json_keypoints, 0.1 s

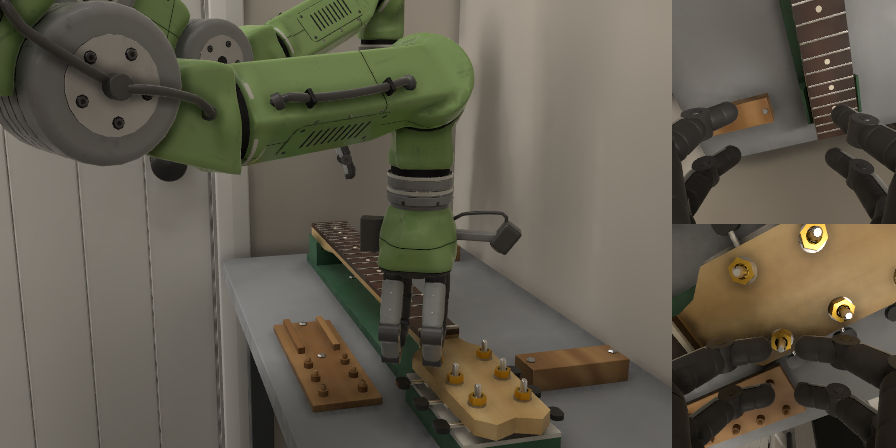R 391 -37 915, 0 0 -100, -41 -91 0, 14, tips 18 -15 130, 18 15 130, -18 14 131, -18 -15 130. L 482 412 1015, 0 0 -100, -97 26 0, 66, tips 19 41 146, 18 -41 146, -18 -41 146, -18 41 146. Base. Camera 159 -706 1222, 22 94 -24, 97 -23 0
{"right": {"points": [391.3, -37.0, 1035.0, 397.8, -21.3, 915.0, 384.0, -52.3, 915.0], "thumb": [18.2, -15.0, 130.3], "index": [18.4, 15.0, 130.4], "middle": [-18.4, 14.3, 130.7], "ring": [-18.4, -14.5, 130.4]}, "left": {"points": [481.9, 412.4, 1134.5, 440.6, 423.6, 1014.5, 523.5, 401.4, 1014.5], "thumb": [18.6, 40.8, 146.0], "index": [18.4, -41.0, 146.5], "middle": [-18.4, -41.2, 146.3], "ring": [-18.4, 40.9, 146.3]}, "base": [0.0, 0.0, 0.000]}

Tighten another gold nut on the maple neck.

{"right": {"points": [390.1, -41.6, 1035.9, 392.1, -24.9, 915.9, 387.1, -58.3, 915.9], "thumb": [18.1, -15.5, 130.8], "index": [18.4, 14.7, 130.2], "middle": [-18.4, 14.6, 130.6], "ring": [-18.4, -14.7, 130.2]}, "left": {"points": [482.0, 412.3, 1134.4, 440.3, 423.5, 1014.4, 523.8, 401.2, 1014.5], "thumb": [18.6, 40.9, 146.1], "index": [18.4, -41.8, 146.5], "middle": [-18.4, -42.0, 146.3], "ring": [-18.4, 41.8, 146.3]}, "base": [0.2, 0.1, 0.000]}
